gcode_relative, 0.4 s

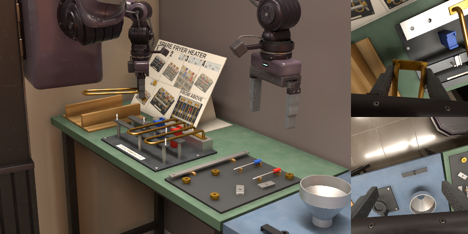R 355 -500 338, 0 0 -100, 0 100 0, 110. L 421 346 148, 0 0 -100, -31 -95 0, 53. Base. Camera -305 -1364 702, 43 84 -33, 89 -45 0

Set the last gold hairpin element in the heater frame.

T1 G91 G1 X0.2 Y-0.8 Z-0.4
T2 G91 G1 X52.0 Y-38.7 Z-18.3 A0.0 B-0.1 C23.2 S42.7
